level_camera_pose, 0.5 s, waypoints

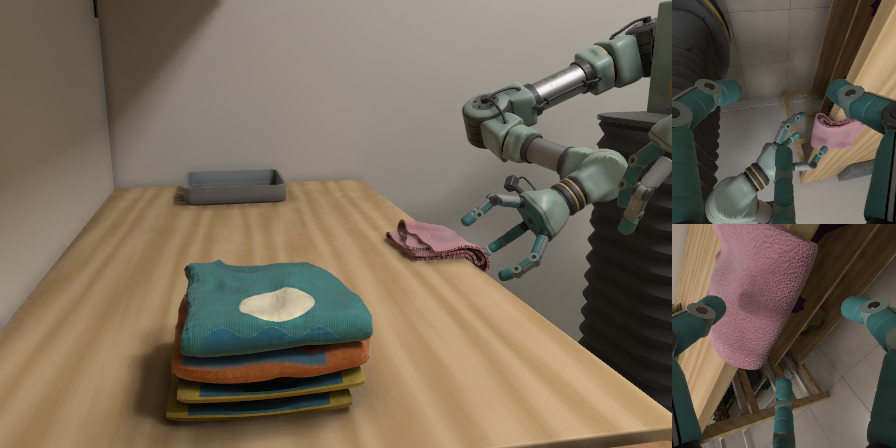R 250 297 1008, -85 51 -16, 50 86 8, 104, tips 0 -60 147, 52 30 147, -52 30 147. L 390 185 765, -26 92 29, -76 -1 -65, 79, tips 0 48 147, 41 -24 147, -41 -24 147. Base. Camera 289, 0 24 97, 100 0 0
R562574502415551484550586508104t500500500i500500500m500500500 L598546441474592529424499435079t500500500i500500500m500500500 B500500500

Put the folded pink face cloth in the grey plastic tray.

R550576499410541483541591507104t500501500 L598546441474592529424499435080
